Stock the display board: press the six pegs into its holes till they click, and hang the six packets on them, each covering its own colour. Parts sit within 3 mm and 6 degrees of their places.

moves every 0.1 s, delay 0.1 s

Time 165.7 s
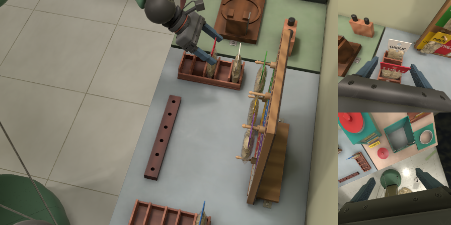C554 R466683294500600500458500409110e351647244 L536773502577560480475500403086e413704603

L498498499500500500482
hold
L499498500
hold
L499497500
L499491499
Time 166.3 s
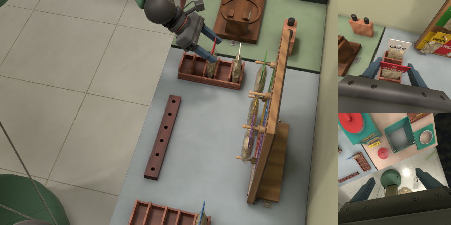C554 R466683294500600500458500409110e351647244 L536773502577560480475500403069e413704603

L499483499
L498472500e496502501
L499464498
L500465490
L501471479
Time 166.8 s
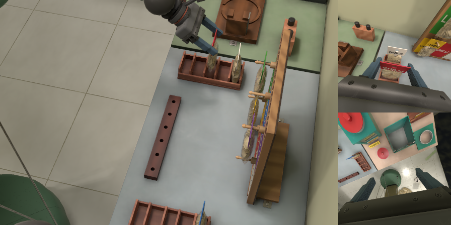C554 R466683294500600500458500409110e351648244 L536760501577560480475500403069e411703604

L503483464
L505493452
L506499445
L505502444
L504506445
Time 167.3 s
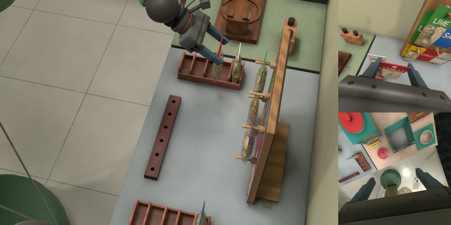C554 R466684294500600500458500409110e351648244 L539755478577560480475500403069e435708595

L504510446
L504513446e559514462
L504514447e556511460
L504514445e554514458
L505514448e550516455
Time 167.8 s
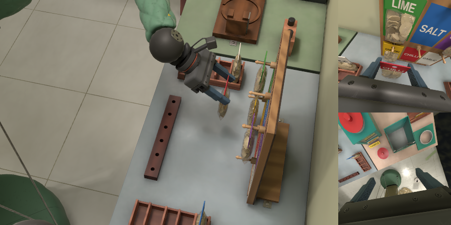C554 R466683294500600500458500409110e351648244 L542762449577560480476500403069e464715577

L508512455
L511508467
L511503480
L509499492
L505498499
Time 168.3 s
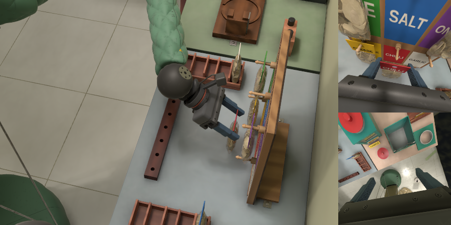C554 R466684294500600500458500409110e351648244 L548768430577560480476500403069e477719563

hold
hold
hold
L503498498500499499500
L508498497501499499500
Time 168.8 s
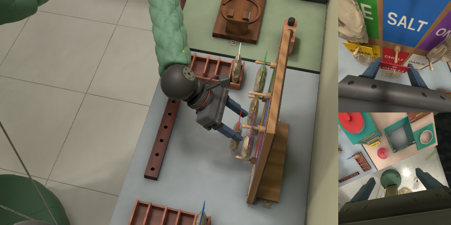C554 R466683294500600500458500409110e351648244 L549768430578560481476500403069e478720563

L512498496
L515498496
L512500497
L508501497e507500492
L504500498
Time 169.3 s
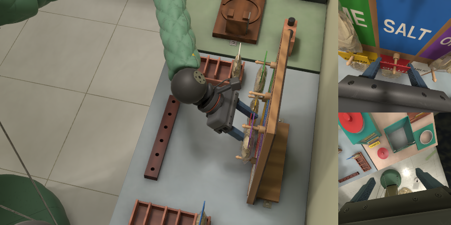C554 R466684294500600500458500409110e351648244 L556768428578560481476501403069e480720560

hold
hold
hold
L499498500500500500517
hold
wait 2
